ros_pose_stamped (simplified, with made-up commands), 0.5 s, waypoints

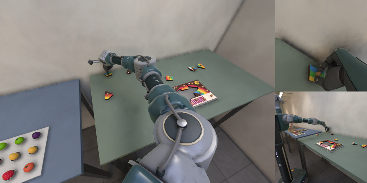R 698 -494 27, 0 0 -100, 80 -60 0, 3, tips 15 33 124, 16 57 126, 7 43 70, -10 40 62, -21 40 56. Base. Head -55 49. Camera 99 -69 582, 38 -54 -75, -82 -57 0
pose: {position: {x: 0.6985, y: -0.4944, z: 0.0273}, orientation: {x: -0.895, y: -0.446, z: -0.002, w: 0.001}}
gripper: {position: 0.0025}
thumb: {thumb_x: 0.0153, thumb_y: 0.0327, thumb_z: 0.1244}
index: {index_x: 0.0158, index_y: 0.0571, index_z: 0.1259}
middle: {middle_x: 0.0066, middle_y: 0.0433, middle_z: 0.0702}
ring: {ring_x: -0.0098, ring_y: 0.0399, ring_z: 0.0621}
little: {little_x: -0.0213, little_y: 0.0395, little_z: 0.0561}
base: {forward: 0.0000, left: 0.0000, turn_left: 0.000}
head: {pan: -0.960, tilt: 0.850}

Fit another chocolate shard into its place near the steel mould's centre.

pose: {position: {x: 0.6898, y: -0.4890, z: 0.0572}, orientation: {x: -0.895, y: -0.446, z: -0.002, w: 0.002}}
gripper: {position: 0.0000}
thumb: {thumb_x: 0.0159, thumb_y: 0.0392, thumb_z: 0.1227}
index: {index_x: 0.0167, index_y: 0.0504, index_z: 0.1233}
middle: {middle_x: 0.0067, middle_y: 0.0434, middle_z: 0.0645}
ring: {ring_x: -0.0097, ring_y: 0.0409, ring_z: 0.0578}
little: {little_x: -0.0209, little_y: 0.0414, little_z: 0.0520}
base: {forward: 0.0000, left: -0.0001, turn_left: 0.000}
